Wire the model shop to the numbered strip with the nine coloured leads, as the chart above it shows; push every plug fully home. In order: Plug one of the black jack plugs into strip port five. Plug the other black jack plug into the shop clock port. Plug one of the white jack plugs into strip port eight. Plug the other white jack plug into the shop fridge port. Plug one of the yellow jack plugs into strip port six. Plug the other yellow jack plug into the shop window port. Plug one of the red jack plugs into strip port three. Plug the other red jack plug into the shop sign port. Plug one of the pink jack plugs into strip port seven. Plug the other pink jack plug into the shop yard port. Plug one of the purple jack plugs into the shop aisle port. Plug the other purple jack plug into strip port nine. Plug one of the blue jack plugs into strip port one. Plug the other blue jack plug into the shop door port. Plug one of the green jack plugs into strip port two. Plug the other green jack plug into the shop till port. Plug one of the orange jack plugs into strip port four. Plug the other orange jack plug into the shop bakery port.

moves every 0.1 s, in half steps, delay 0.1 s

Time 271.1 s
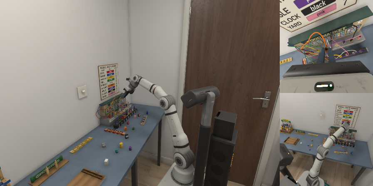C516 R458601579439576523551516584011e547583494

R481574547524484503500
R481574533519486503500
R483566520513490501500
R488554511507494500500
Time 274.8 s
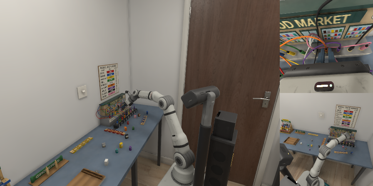C516 R453632590434570529540500592011e545585497

hold
R500510500498498499500
R500500500500498500500
R500498500
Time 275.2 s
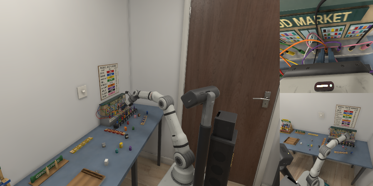C516 R453632590434569528539500592011e546585497

hold
hold
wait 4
R500496500499500502511
hold
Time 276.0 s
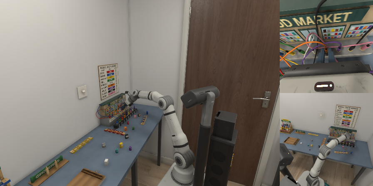C516 R453632590434570528539500592011e545585497

hold
hold
hold
hold
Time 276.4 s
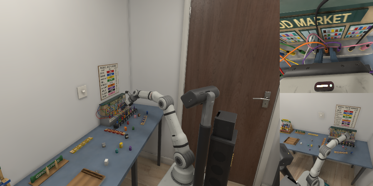C516 R453631590434569528539500592022e546585497

hold
hold
R500502500
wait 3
R510490495
R523478491
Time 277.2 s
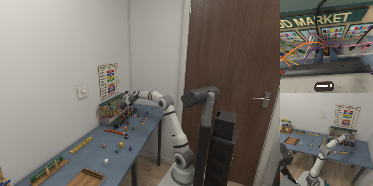C516 R453632590434570528539500592022e546584497

R532466487
R536460485501500498538
R543448480
R552440479
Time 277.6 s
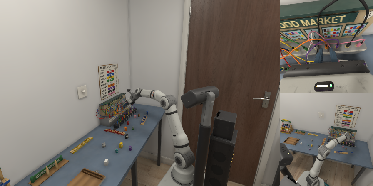C516 R459625587434570528539500592022e550582493

R557440477
R561446475
R568456472
R572466473
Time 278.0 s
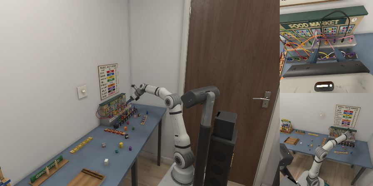C516 R473612582434570528539500592060e559576483

R575476472499500497500
R575480472
R571484474
R566486476
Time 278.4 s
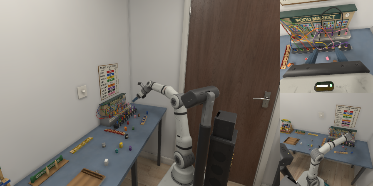C516 R489607576434570528539500592060e567573473

R553488480
R541490484
R522496492
R507498497
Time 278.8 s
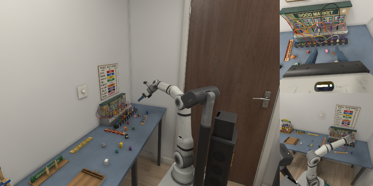C516 R500604572434570528539500592060e570573468

hold
hold
hold
hold
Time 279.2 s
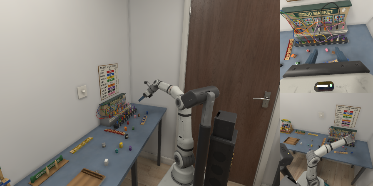C516 R500604572435570528539500592060e570573468

hold
hold
hold
hold
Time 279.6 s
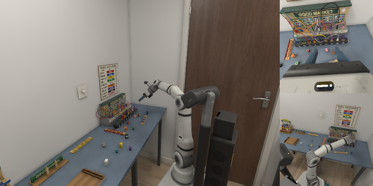C516 R500604572435570528539500592060e570573468

done
